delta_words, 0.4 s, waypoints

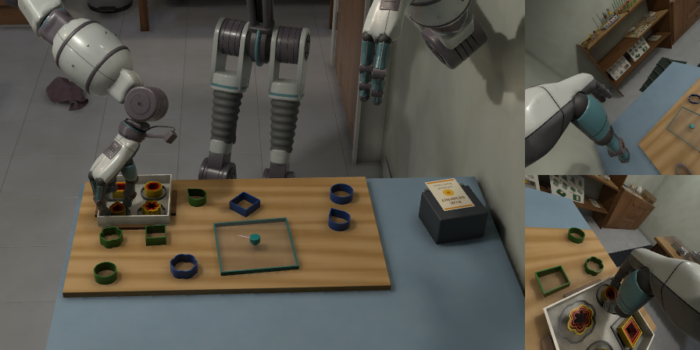R -329 1246 1616, 1 100 0, -79 1 -61, 19, tips 21 30 153, 23 84 155, 9 55 81. L 219 798 1440, 0 100 0, 27 0 96, 119, tips 21 13 152, 30 -130 154, 6 -130 154. Base. Camera 2077, 1 58 81, 100 -1 0

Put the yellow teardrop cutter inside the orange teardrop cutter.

R right 1 up 1 tipnear 1 cw 2 open 1t500499500i500501500m500500500 L right 0 tipaway 0 B500500500
